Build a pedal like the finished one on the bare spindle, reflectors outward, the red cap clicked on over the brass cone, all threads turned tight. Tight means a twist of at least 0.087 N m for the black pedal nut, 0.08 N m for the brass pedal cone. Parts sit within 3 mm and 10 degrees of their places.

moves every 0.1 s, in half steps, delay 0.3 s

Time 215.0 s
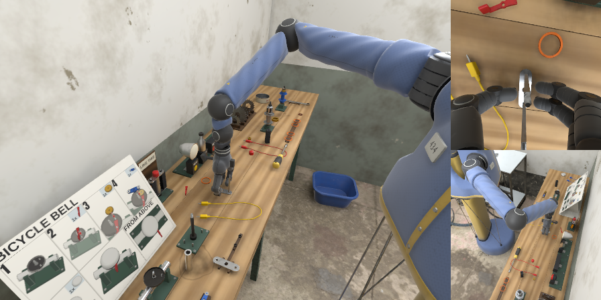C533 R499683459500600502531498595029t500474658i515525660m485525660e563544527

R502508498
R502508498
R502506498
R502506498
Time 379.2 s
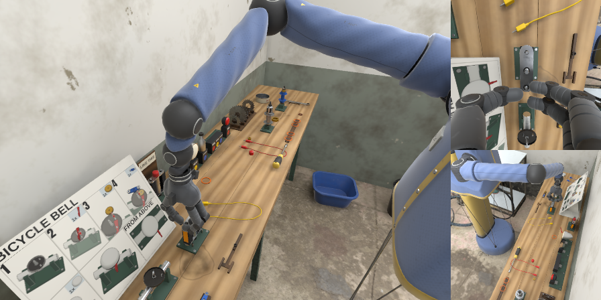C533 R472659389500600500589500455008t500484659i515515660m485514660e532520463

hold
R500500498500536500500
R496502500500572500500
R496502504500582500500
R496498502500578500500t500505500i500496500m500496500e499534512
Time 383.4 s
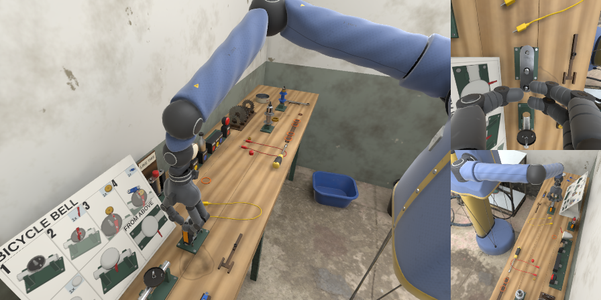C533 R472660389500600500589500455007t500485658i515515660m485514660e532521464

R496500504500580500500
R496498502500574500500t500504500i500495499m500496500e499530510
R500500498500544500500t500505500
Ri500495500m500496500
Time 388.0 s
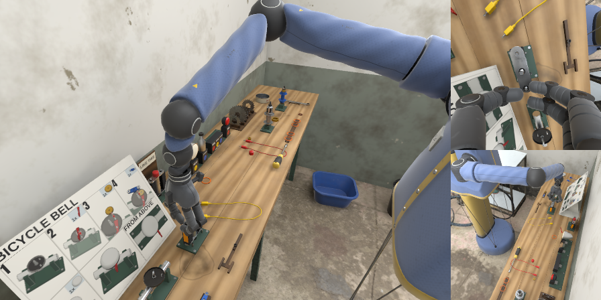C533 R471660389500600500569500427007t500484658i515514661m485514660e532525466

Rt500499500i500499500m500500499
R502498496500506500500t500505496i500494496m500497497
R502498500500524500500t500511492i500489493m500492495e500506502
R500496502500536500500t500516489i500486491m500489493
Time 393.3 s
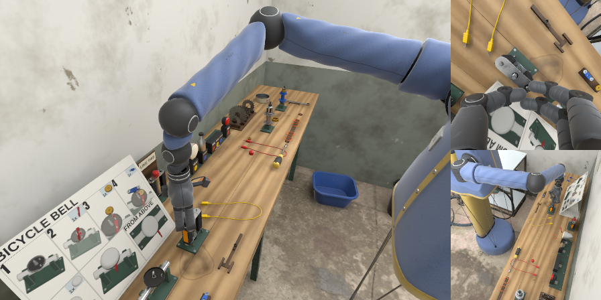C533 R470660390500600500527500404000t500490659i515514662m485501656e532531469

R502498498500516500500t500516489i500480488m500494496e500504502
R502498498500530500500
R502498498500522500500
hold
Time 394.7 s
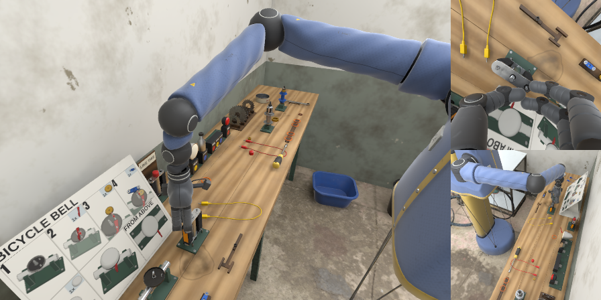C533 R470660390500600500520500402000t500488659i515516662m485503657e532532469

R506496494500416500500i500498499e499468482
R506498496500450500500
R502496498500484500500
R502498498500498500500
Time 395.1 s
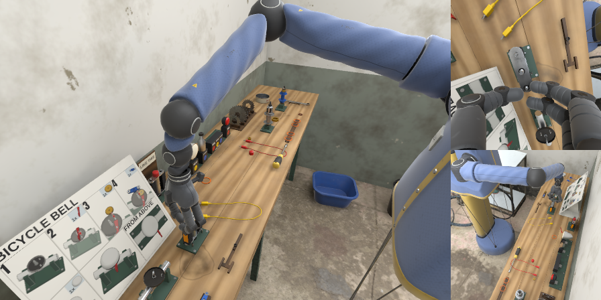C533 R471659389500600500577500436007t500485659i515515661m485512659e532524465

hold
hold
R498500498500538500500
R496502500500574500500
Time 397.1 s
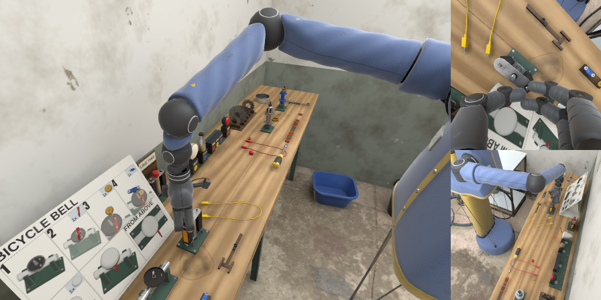C533 R470660390500600500523500403000t500489659i515514662m485501656e532532470

hold
R502498496502502500500
hold
Rt500512492i500485492m500496498
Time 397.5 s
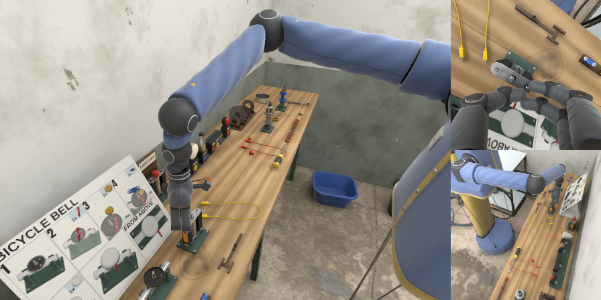C533 R470660390500600500507500400000t500489659i515514662m485501656e533533471

Rt500504497i500495497m500498499
R502498498500498500500t500499500i500501500m500501500
Rt500498500i500502500m500502500
R502498496500492500500t500496500i500504500m500504500
R502498494500462500500t500495500m500508501
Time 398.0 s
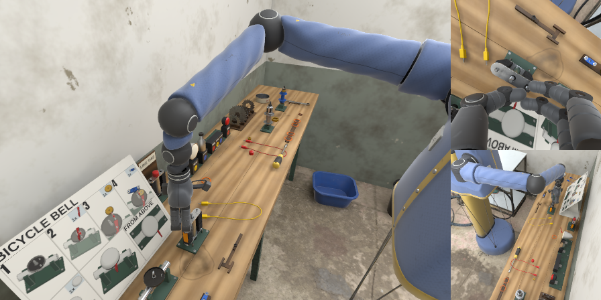C533 R470660390500600500507500400000t500489659i515514662m485502656e532533470

R502498494500430500500t500497500i500500499m500509503e497476486
R503496492500416502500m500508503
R505496492500412502500
R505498492500412500500i500498499m500503502e497466478
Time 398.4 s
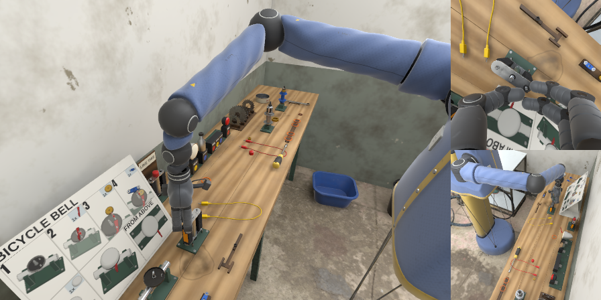C533 R470660390500600500521500402003t500486659i515516662m485505656e532532470

R504498494502418500500e497464476
R504496496500450500500
R502496498500484500500
hold
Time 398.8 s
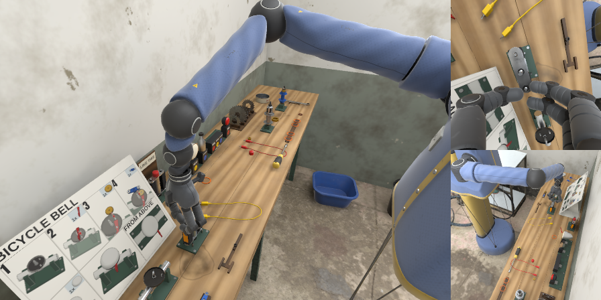C533 R471660389500600500571500430007t500484659i515515661m485513659e532524466

hold
R502500496500472500500
R504502496500446500500t500505499i500495499m500496500
R504500496500460500500t500506499m500495500
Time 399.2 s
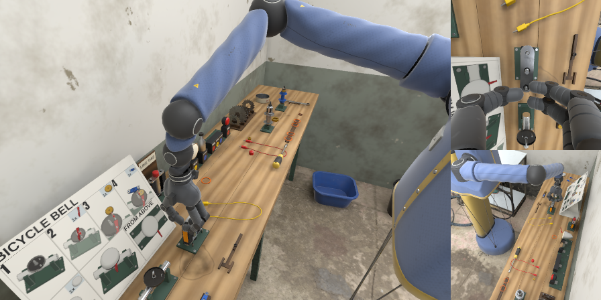C533 R472659389500600500589500455007t500484659i515514661m485514660e532521464

R502498496500486500500i500495500m500495500
Rt500500499i500499500m500500499
R502498498500506500500t500505496i500494496m500497497
R500496498500526500500t500511492i500489493m500492495e498508500
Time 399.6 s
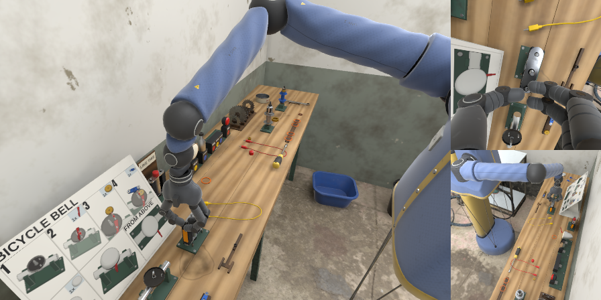C533 R472660389500600500598500479002t500487659i515512660m485511660e532519463

R498494498500540500500t500516490i500486491m500489494
R498496498500528500500t500515490i500485491
Rt500516490i500483490m500494497
R502496496502502502500i500482490m500495498
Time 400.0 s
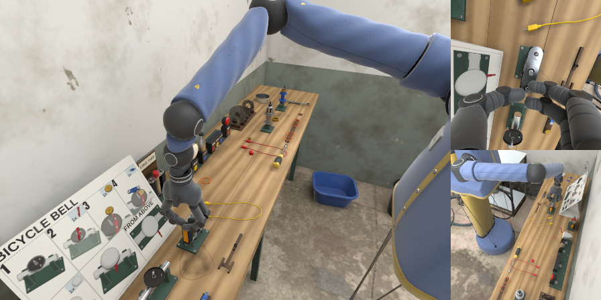C533 R472660389500600500596500472000t500488658i515513661m485507658e532519463

Ri500481490
R502496496500500500500t500516489m500494497
hold
R502498498500506500500i500480489
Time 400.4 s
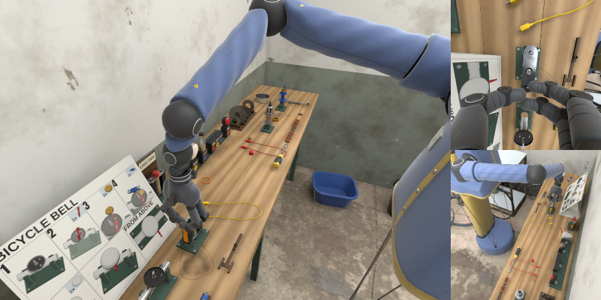C533 R471660389500600500592500460000t500489659i515514662m485502656e532521464

R500498498500528500500
R500498498500546500500
R500498500500534500500
hold
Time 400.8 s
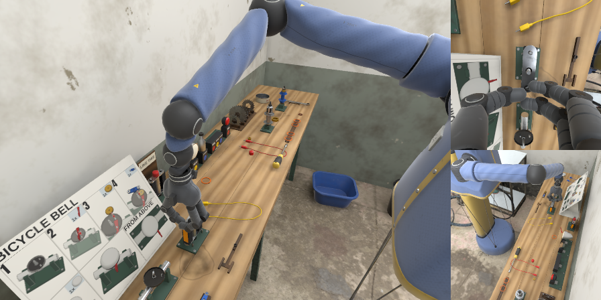C533 R471660389500600500592500460000t500489659i515514662m485501656e532521464

hold
R502498498502512500500
R500498498502522500500
R502498498500516500500i500479487m500494496
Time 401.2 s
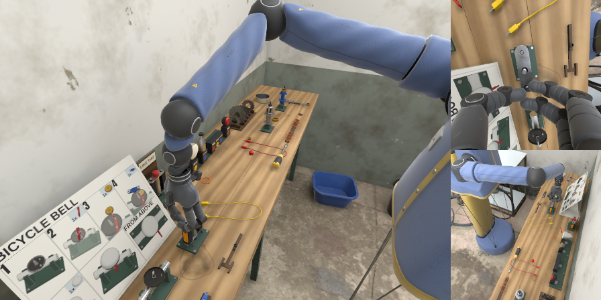C533 R471660389500600500580500440000t500489659i515514662m485501656e532524466

hold
hold
R502498500500496500500t500513492i500484491m500495497
R502498498500492500500t500504497i500494497m500498499
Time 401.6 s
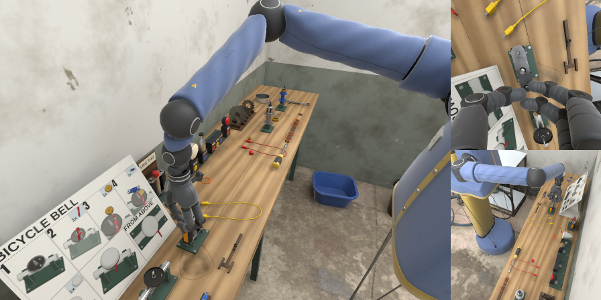C533 R471660389500600500573500432000t500489659i515514663m485501656e532525466

R502498498502494502500t500499500i500501500m500501500
R502498500502496502500t500497500i500502500m500502500
R500498500500496500500t500496500i500504500m500504500
R500498498t500495500i500506500m500507501
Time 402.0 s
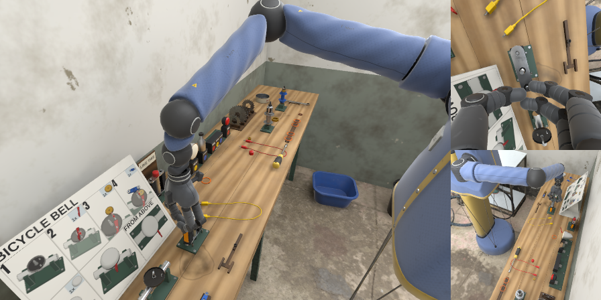C533 R471660389500600500575499434000t500489659i515514663m485501657e532525466

Ri500502499m500510502
Rt500498499i500499498m500509502
Rm500507502
R502496498t500499499m500505501
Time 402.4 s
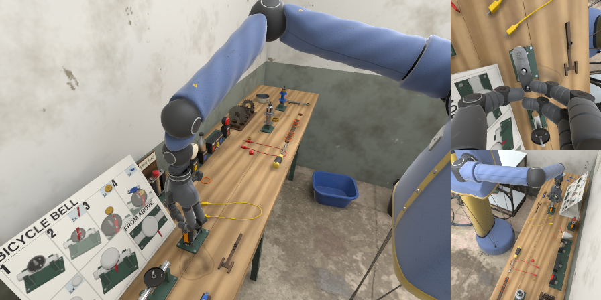C533 R471660389500600500577500436001t500486659i515516663m485504657e532525466

R502476498t500498500i500501499m500504501e502484496
R504452498500502500500m500503501
R518448499500518500500
R540460500500538500500
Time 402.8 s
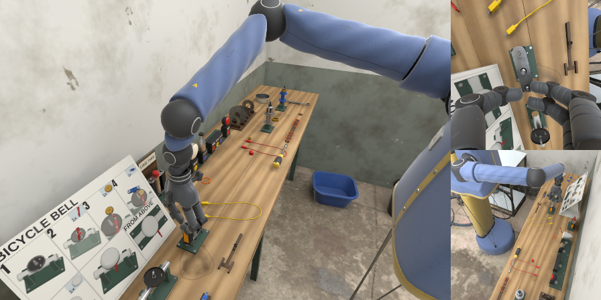C533 R471660389500600500577500436009t500483659i515516661m485513659e532525466

R556476503500554500500
R566490504500564498500m500501500e519514541
R572498504500570498500e516520537
R572500502500572498500e516524537
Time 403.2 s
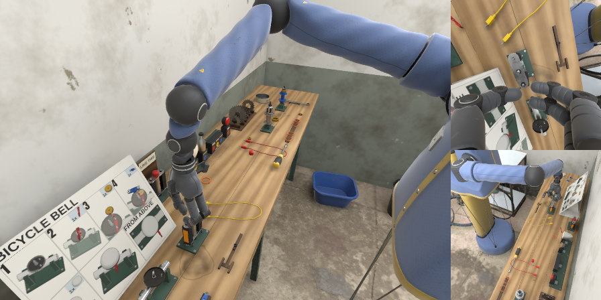C533 R475650389499600500566500425013t500482659i515517660m485517660e535519470

R570500502500572498500e518508533
R570500502500570498500e517484519
R562508502500570498500e513496517
R552518501500568498500e507524520
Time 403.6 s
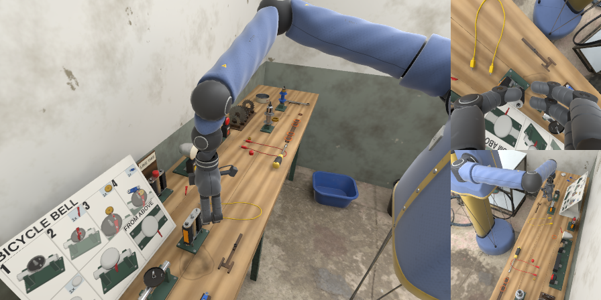C533 R491649391499600500520500402014t500481659i515518660m485517660e540523479

R542544501500546498500
R530568502500518500500
R518574499
R508566498
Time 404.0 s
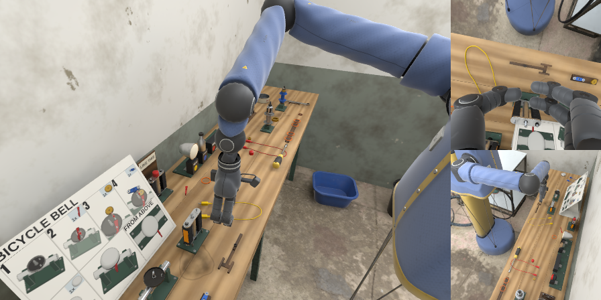C533 R505651392500600500466500406014t500481659i515518660m485517660e542523484

R502548498e494534498
R502534498
R502516496
hold
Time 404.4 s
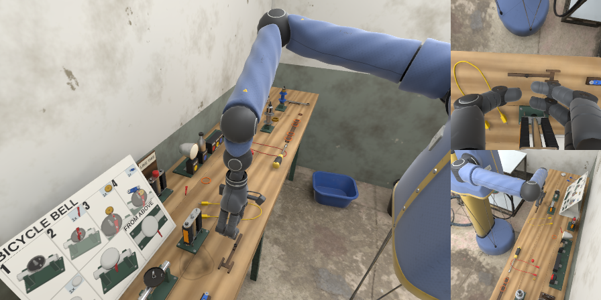C533 R509667392500600500459500409014t500481659i515518660m485517660e541535485

hold
hold
R500498498
hold
hold
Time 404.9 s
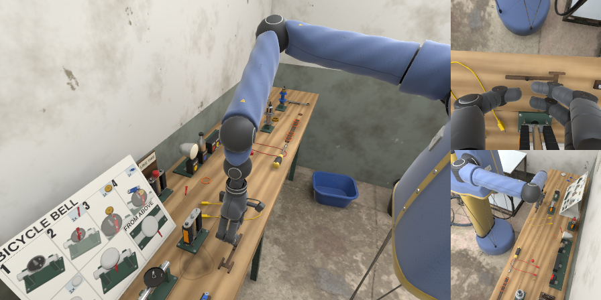C533 R509672392500600500459500409014t500481659i515518660m485517660e540538484

hold
R508516494
R515534489
R517540487
R515536487
R511530491
R504522496e498514498
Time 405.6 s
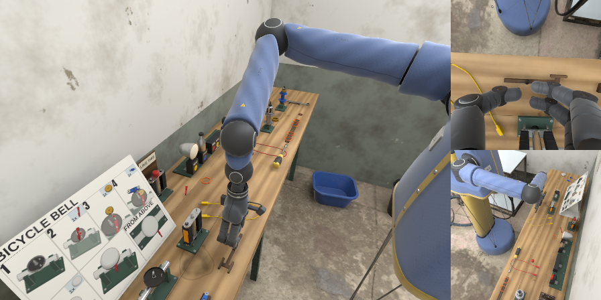C533 R511676391500600500459500409014t500481659i515518660m485517660e539542484

R502512498
R502502498500500498500
hold
hold
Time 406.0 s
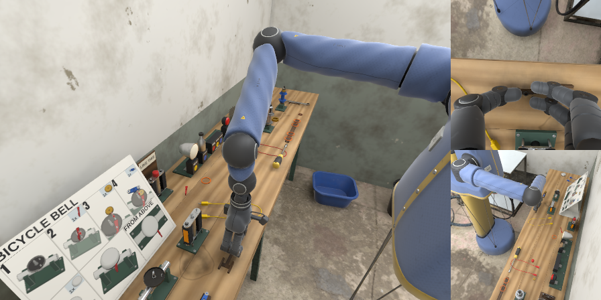C533 R513683390500600500459500409014t500481659i515518660m485517660e538547482

hold
R500502496
R500506496
R502508498
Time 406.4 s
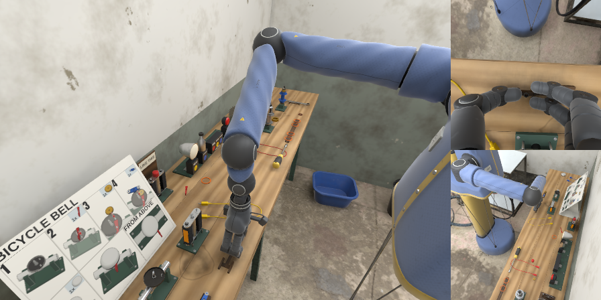C533 R513683390501600500459500409014t500481659i515518660m485517660e538547482

R502508498
R500498498
Rt500499501m500500501
hold
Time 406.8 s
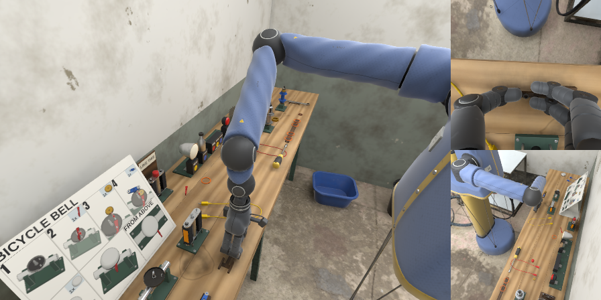C533 R513685390501600500459500409013t500482658i515518660m485517660e538548482

R502498496
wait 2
R502498498t500504500i500496500m500496500
Rt500505500i500495500m500495500
R502496498i500495500m500495500
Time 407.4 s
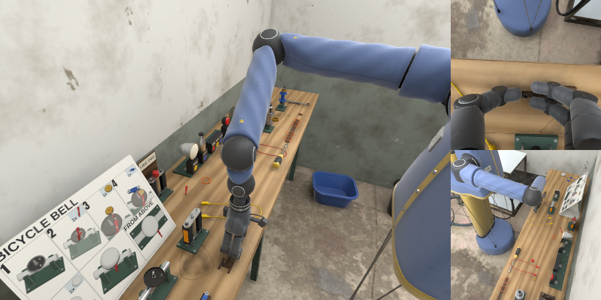C533 R513685390500600500459500409014t500481659i515518660m485517660e538548482

Rt500504500i500495500m500495500
Rt500503500i500495500m500495500
R500498498t500503500i500495500m500495500
Rt500500499i500500499m500499499
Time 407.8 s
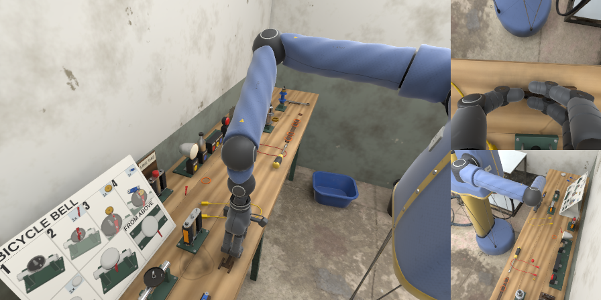C533 R513684390500600500459500409005t500486658i515513660m485513660e538548482

Rt500502498i500500499m500498498
hold
Rt500503498i500498499m500496498
Rt500503499i500498500
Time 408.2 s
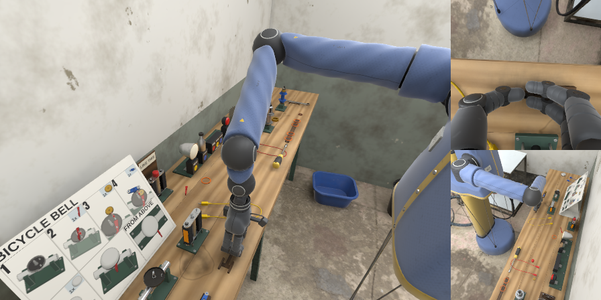C533 R513684390500600500459500409001t500486659i515509660m485511661e538548482

hold
hold
hold
hold
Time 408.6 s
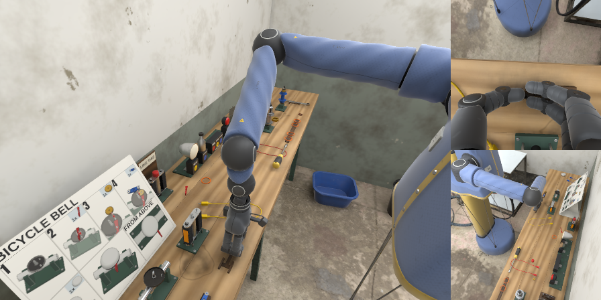C533 R513684390501600500459500409001t500487659i515508659m485512661e538548482

hold
R502472498
R502442496
R500414498e510438507
R498396498502498500500e512424505
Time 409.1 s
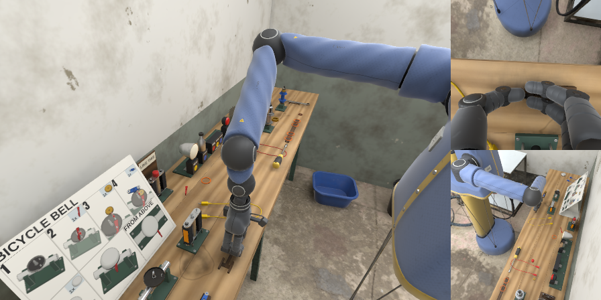C533 R513684390501600500459500409000t500487659i515508659m485512661e538548482

R490396501502488500500e517424509
R482410503500476500500e519434509
R478438507500456498500e514448505
R478466507500438498500e508462498
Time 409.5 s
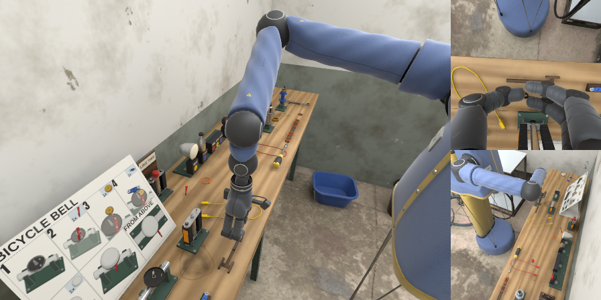C533 R512664390500600500461500408000t500487659i515508659m485512661e540535483

R478482507500430500500
R476486507500428500500
R472490508500428500500
R473492510502428500500e499476488
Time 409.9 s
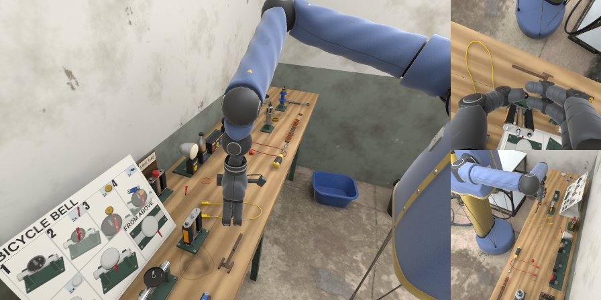C533 R507653392500600500498500400000t500487659i515508659m485512661e543522484

R473494510502428502500e501472490
R470492508500430502500e501478492
R473494510500430500500e501480492
R471492510500428500500e501478490
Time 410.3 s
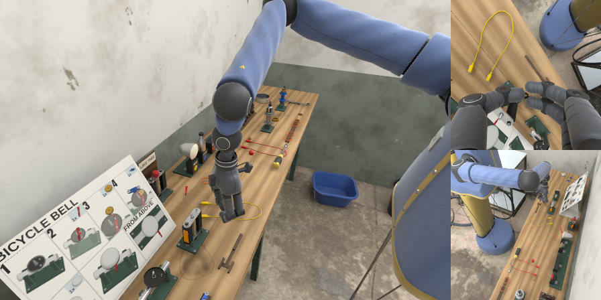C533 R502651394501600500545500411000t500487659i515508659m485512661e543517482

R473494510500428500500e499480488
R471492510500428502500e499478486
R471492510500428502500e499478484
R473494510500428502500e499480484
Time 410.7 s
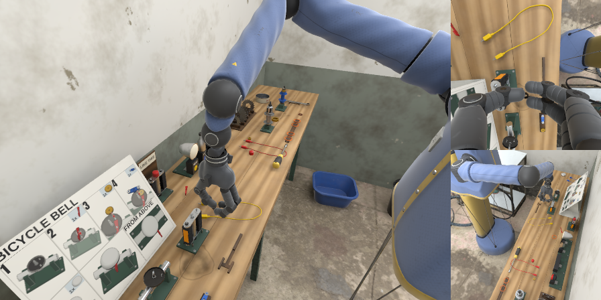C533 R495650397501600500589499454000t500487659i515508659m485512661e543511479

R473494510500428502500e499480484
R474494508500432500500e499480484
R474494508500438500500e497482482
R478492507500444500500
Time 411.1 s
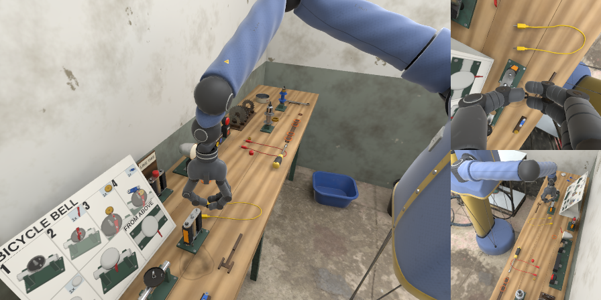C533 R489649400500600500600500501000t500487659i515508659m485512661e543505475

R482494505500454502500
R486496503500464502500
R490496503500474500500
R494496500500482500500
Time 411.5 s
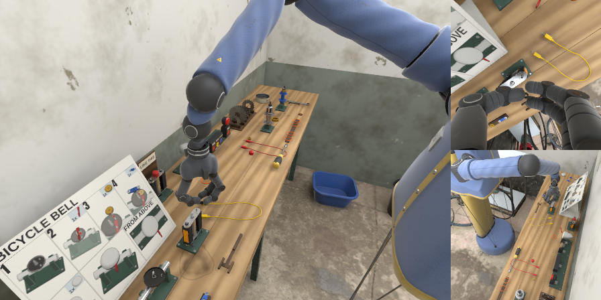C533 R482648403501600500586499552000t500487659i515508659m485512661e543500471

hold
R500498498
R500498498
hold
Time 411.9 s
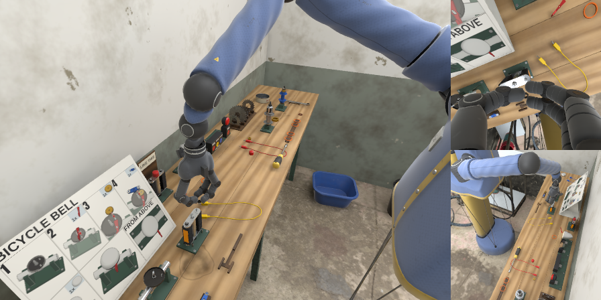C533 R480648403501600500575500566000t500487659i515508659m485512661e543499470

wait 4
R494510504
R489524511
R489528509
R492524504
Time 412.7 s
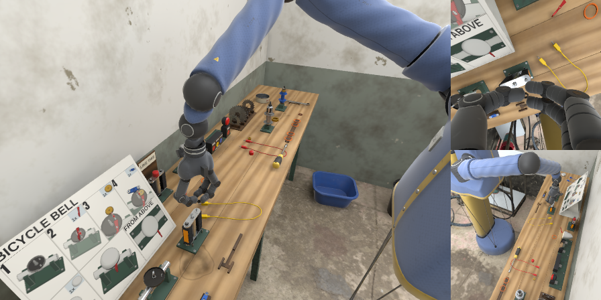C533 R480648404500600500575500566000t500487659i515508659m485512661e543499470

R498522502
R500518500
R502508498
hold
